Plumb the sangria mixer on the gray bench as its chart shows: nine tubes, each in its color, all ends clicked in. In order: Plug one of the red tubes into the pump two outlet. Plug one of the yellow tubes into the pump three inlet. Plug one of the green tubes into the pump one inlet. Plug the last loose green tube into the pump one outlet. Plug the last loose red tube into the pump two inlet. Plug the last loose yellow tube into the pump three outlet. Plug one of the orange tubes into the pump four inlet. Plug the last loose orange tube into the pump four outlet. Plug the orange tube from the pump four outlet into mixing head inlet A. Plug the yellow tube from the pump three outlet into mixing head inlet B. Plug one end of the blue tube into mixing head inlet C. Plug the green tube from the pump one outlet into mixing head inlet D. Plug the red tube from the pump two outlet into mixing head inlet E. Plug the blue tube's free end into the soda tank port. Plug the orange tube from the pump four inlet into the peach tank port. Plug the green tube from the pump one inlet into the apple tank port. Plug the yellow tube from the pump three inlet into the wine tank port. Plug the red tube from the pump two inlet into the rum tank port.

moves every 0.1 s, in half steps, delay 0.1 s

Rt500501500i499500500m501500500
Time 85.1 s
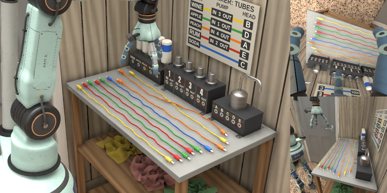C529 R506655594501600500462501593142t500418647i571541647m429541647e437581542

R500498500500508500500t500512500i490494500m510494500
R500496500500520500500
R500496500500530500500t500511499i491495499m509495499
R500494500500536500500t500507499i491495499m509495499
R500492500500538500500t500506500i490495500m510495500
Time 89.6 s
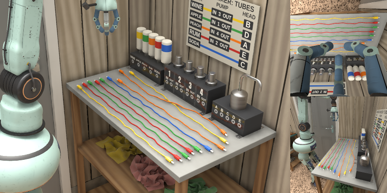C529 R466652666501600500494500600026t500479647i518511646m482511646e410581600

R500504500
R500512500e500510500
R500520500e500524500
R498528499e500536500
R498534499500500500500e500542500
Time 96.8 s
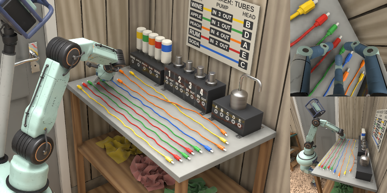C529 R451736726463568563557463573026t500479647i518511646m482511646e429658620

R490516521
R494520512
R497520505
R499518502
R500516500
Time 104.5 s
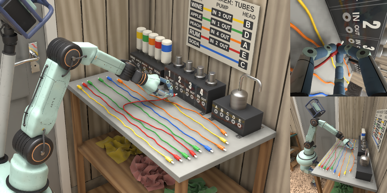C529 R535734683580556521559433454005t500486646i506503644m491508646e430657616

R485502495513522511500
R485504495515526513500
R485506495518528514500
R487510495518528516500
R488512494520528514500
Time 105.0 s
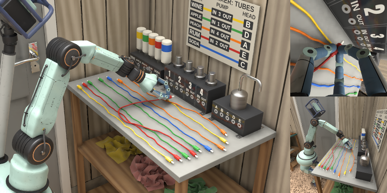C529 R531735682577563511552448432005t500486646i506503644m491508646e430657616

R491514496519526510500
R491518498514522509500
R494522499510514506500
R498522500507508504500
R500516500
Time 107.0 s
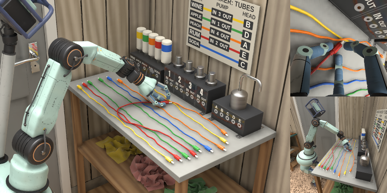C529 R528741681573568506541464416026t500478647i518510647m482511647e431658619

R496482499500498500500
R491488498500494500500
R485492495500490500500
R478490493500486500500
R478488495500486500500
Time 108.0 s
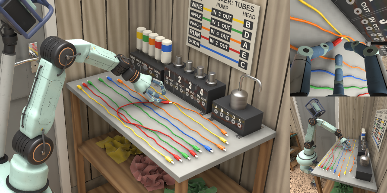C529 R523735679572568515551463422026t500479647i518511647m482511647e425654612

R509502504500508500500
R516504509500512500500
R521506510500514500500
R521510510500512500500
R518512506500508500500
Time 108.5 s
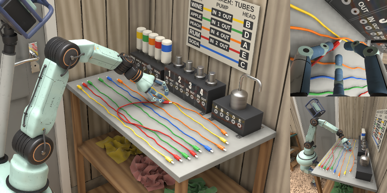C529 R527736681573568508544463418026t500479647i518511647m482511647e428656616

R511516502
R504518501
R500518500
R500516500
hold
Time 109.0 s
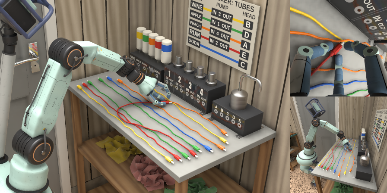C529 R528740682573568507542463417026t500479647i518511647m482511647e431658619

R500504500
Rt500499500
hold
Rt500505500i496497500m504497500
R500504498t500504500
R501506498t500504500i496497500m505497500
R502506500t500504500i495498500m505497500
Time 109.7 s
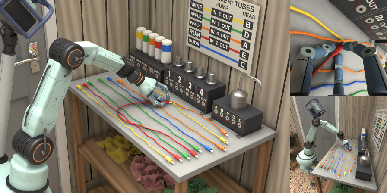C529 R528741681573568507542464417018t500484646i515509647m485509647e432658619

R500506500t500499501i495498500m500499500
R500508500500502500500t500501500i497499499m503497498
Rt500503498i494497496m507494495
Rt500506497i492495494m511491493
R501508498
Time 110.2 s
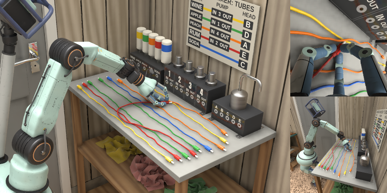C529 R528742682573568507541464416010t500486645i509506645m487509646e432658620

Rt500506497
R500504500
R500494500m510491494
R500484500
R500470500t500505498i498499499m508492495
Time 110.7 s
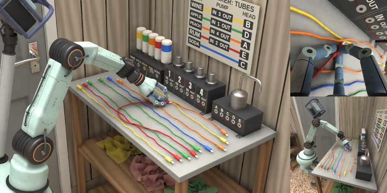C529 R529742682573568506541464416008t500487645i507504643m488509646e432658620

R500464500t500504499i500501501m507492496
R500470500
R500478500
R500488500m506492496
hold
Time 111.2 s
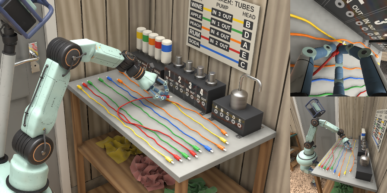C529 R529734682573568506541464416009t500486646i507505644m488508646e430657617

hold
hold
R501480498504492501500t500504498i503502501m503494497
R501464498509486504500
R501458496510484508500i501500500
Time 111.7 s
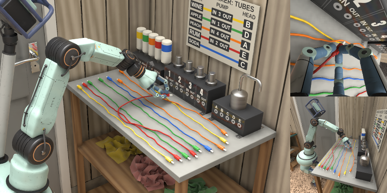C529 R529732682573568509543465417009t500485646i507505644m488508646e429656616

R504460499511484510500i500499500
R504466499509484514500
R506470499510484516500
R506474499510484516500
R506478501508482517500
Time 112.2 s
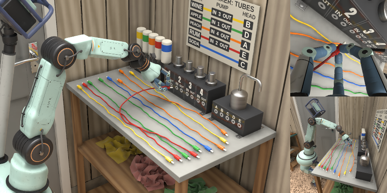C529 R530721681561575527559479422010t500485646i509505644m487508646e426654611

R506484501508480519500
R508490500510478518500
R508504500514476509500
R506518501516476498500m505495498
R507528503518482490500
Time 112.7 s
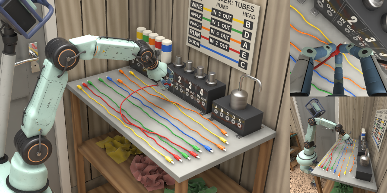C529 R531719681546578543574494433010t500485646i509505644m487508646e429654610

R509532504517486484500
R513534505514490482500i499500500m505495497
R516534507513494485500
R518532508509496488500
R519526512508496492500
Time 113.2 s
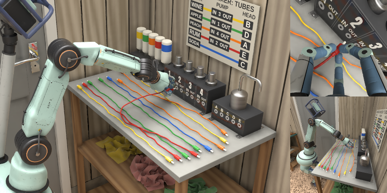C529 R535728683549564559581492441010t500486646i508505644m487508647e431655610

R520520514505496495500
R517516512503496497500
R510510508
R505504503
hold
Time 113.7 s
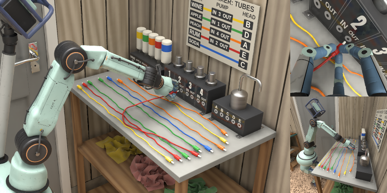C529 R539733686549561562582492443010t500486646i508505644m487508647e436658612

R500498500
hold
R505498503499498502500
R511498504497494505500
R513500503497496505500
R512500506496498501500
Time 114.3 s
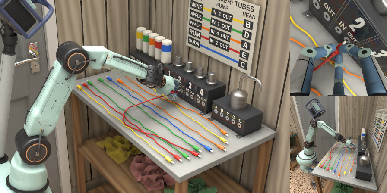C529 R540732686547562563584493445010t500486646i508505644m487508647e438659613

R508500508490500494500
R506500509481500488500
R504500509476500485500
R504500507480500486500
R505500503500500498500i501501500m504495497
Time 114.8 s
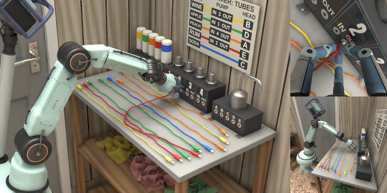C529 R542733688552567554583478448010t500485646i508505644m487508647e439660615

R508500500520502514500i500499500m505494497
R510500498532500521500t500505498i498499499m506494497
R508502500534500521500t500506497i497498498m507493496
R508500500534500521500t500507497i496498498m509493495
R508500500529500518500t500508496i496498497m510493494
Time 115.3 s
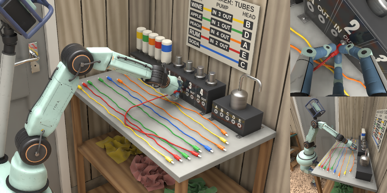C529 R543733688543561566584500445009t500485646i507504643m486506647e442661614

R507500503507500504500i497498498m511494494
R503500505485500489500t500509496
R502498508478500483500
R501498506482500486500
hold
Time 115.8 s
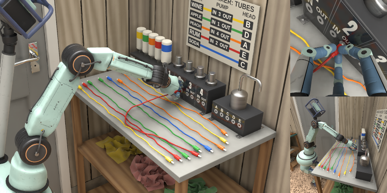C529 R544733689544562565584498445008t500486646i506504643m487507646e443662614

R501500504498500499500
hold
hold
R500500500t500506497i499498499m508495496
R498500499t500502499i500499500m503498499
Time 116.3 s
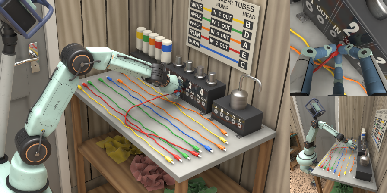C529 R544732689546563563584493446008t500486646i506504643m487507646e442662614

R496500499495500497500t500499500i501501500m499500500
R493500497490502494500t500497500i502501500m498501500
R491500496486502491500t500498500
R489500496483502490500
R489500496483502490500
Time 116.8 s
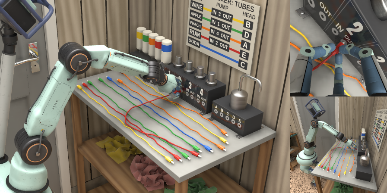C529 R542732688550565557583484446013t500483646i508505643m485509647e440660614

R489500496483504490500i503502501
R488500494479504488500t500499500i505503502
R486500493476504485500i506503503
R490500494483504488500t500499501
R496498499t500499501i503502502
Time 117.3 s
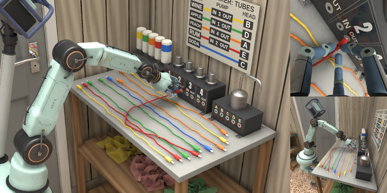C529 R539732687559568543578465448017t500483646i513508645m485509647e435658614

Ri502501501
hold
Rt500504500i498499501m503498500
Rt500505500i496498500m504498500
Rt500506500m504498500
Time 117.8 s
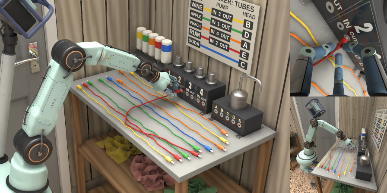C529 R539732686560568542577464448017t500484647i514508647m486508647e434658614

Rt500506500i495497500m505497500
Rt500505500i496497500m505497500
Rt500506500i496497500m505497500
R500500498t500506500i495497500m505497500
Rt500506500i495497500m505497500
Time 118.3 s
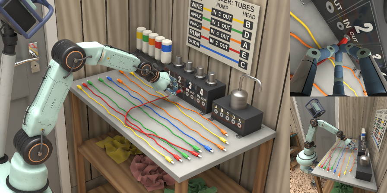C529 R539732686560568542577464448003t500491647i509505647m492505647e434658614

R500500500t500501499i495497500m506496499
Ri494496499m503498498
Rt500508496i493496496m508495495
Rt500511496i490495494m511494494
Rt500511496
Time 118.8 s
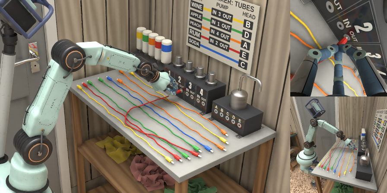C529 R539732686560568542577464448000t500493648i506503648m494503648e434658614

hold
hold
Rm510494494
Rt500510495i489493493m511493493
R502502501502500501500t500511494i488493492m512493492
R502502501505500503500t500512494i487492492m514492492
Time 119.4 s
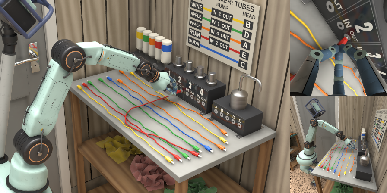C529 R539732686560568542577464448000t500494648i506504648m494504648e434658614

R507500503507500504500m513492492
R510498506508500506500t500509496i490494494m511494494
R514498509t500509495
R517496510t500510495i489493493m513493493
R517498512494500493500t500512494i488492492m514492491
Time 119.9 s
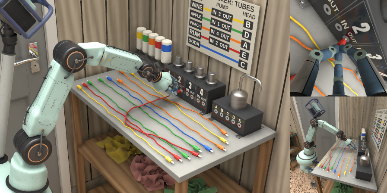C529 R540732687557569545579470446000t500493648i505504648m492504649e435658615

R516498517485500487500t500513493i487492491m516492490
R517500519480500484500t500514493i487491491m518492489
R517502519479500482500t500510495i492494495m513495493
R518502514494500491500
R516504509512500506500
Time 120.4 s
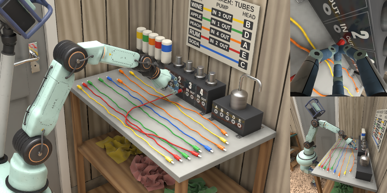C529 R541731689564569535575454452000t500493648i504504647m491502649e436659617

R510500500516500509500
R501498496513500505500
R499498496
Rt500510495i491494494m513494493
Rt500511494i490493493m514493492
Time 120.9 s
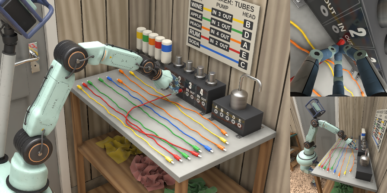C529 R542731688560568541577463448000t500493648i505504648m492503649e436659616

Rt500512494i489492492m515492491
Rt500513494i488492492m516492491
R498500499t500508495i493494494m511494493
R495498497t500497497i503500497m501501496
R493496496t500487499i512505499m491506498
R490492492t500485500i513506500m489507499
R486486491
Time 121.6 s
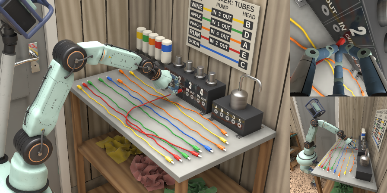C529 R541730687561568541577463448003t500490646i508505645m492505646e435658615

R481480488t500495500
R479476480500504502500
R482472473500510502500
R482472459497518503500
R482474441495526505500
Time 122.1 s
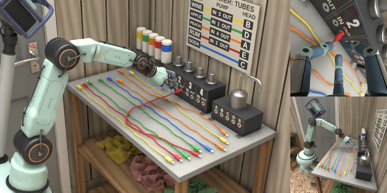C529 R536724682562568538575464444026t500479647i518510647m482511647e429655611

R483478426497534507500
R487486419498536509500
R491490418496538509500
R493496415496538507500
R493498415497538507500
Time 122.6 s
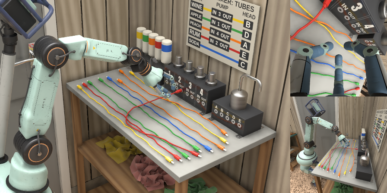C529 R532720661566573516556467424026t500479647i519510647m482511647e420651605

R493500415499538506500
R492502414499538504500
R492504412499540504500
R492506414499540502500
R493506415499538502500
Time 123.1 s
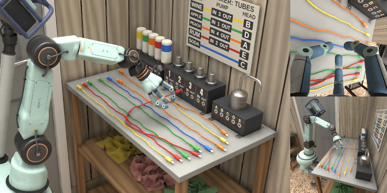C529 R529720636564576493528469409026t500479647i519510647m482511647e415649601

R490506414498538500500
R488506414498540499500
R489508416497538497500
R488510414497538497500
R489512416495538497500
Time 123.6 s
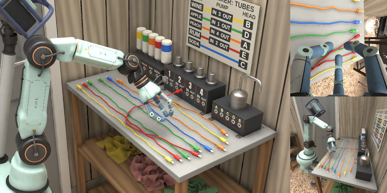C529 R526721615560575473497468405026t500479647i519510647m482511647e412648600

R489514418495538495500
R491520416495538495500
R491524416493538496500
R494532421493536496500
R498540431493530496500
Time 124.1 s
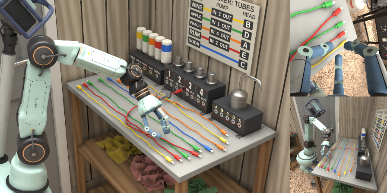C529 R523727589548571449460465415026t500479647i519510647m482511647e414649601

R502540448495522497500
R504538466496512499500
R504526483498506499500
hold
hold
